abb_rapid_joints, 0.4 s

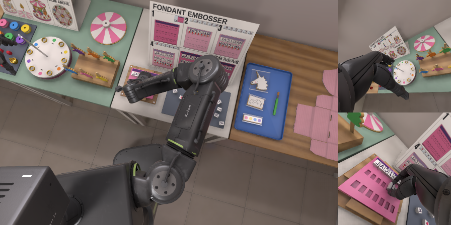R joints 92 38 -126 119 37 -77 124, 469 -167 44, 0 0 -100, 91 -42 0, 7, tips 12 26 104, 13 54 105, 5 38 53, -9 35 47, -18 35 43. L joints 132 54 -114 116 83 -70 62, 511 205 350, 0 0 -100, -100 0 0, 81, tips 13 10 103, 18 -89 104, 3 -90 105, -11 -90 102, -24 -88 86. Torso joints 781. Base. Camera 140 -239 909, 20 -2 -98, -17 -99 -1
T_ROB_R: MoveAbsJ [91.6,37.7,-126.4,118.7,36.9,-76.5,124.2], vmax, fine, tool0;
T_ROB_R: g_MoveTo 6.8;
T_ROB_R: Set_thumb [12.5,26.1,104.1];
T_ROB_R: Set_index [12.7,53.6,105.0];
T_ROB_R: Set_middle [5.5,37.6,52.7];
T_ROB_R: Set_ring [-8.7,35.3,47.1];
T_ROB_R: Set_little [-18.3,35.4,42.9];
T_ROB_L: MoveAbsJ [132.0,54.4,-114.5,115.9,83.4,-70.4,62.0], vmax, fine, tool0;
T_ROB_L: g_MoveTo 80.6;
T_ROB_L: Set_thumb [12.6,10.3,103.3];
T_ROB_L: Set_index [17.8,-89.0,104.3];
T_ROB_L: Set_middle [3.3,-89.5,105.2];
T_ROB_L: Set_ring [-10.6,-90.1,102.1];
T_ROB_L: Set_little [-23.7,-87.9,85.7];
Set_torso [780.6];
Set_base [0.0,0.0,0.0];

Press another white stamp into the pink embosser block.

T_ROB_R: MoveAbsJ [89.9,37.4,-126.5,117.5,35.4,-75.7,124.9], vmax, fine, tool0;
T_ROB_R: g_MoveTo 0.0;
T_ROB_R: Set_thumb [12.5,38.1,100.1];
T_ROB_R: Set_index [14.7,41.0,101.1];
T_ROB_R: Set_middle [5.4,37.1,53.4];
T_ROB_R: Set_ring [-8.7,36.4,47.1];
T_ROB_R: Set_little [-18.0,35.5,42.9];
Set_base [0.1,0.1,0.0];
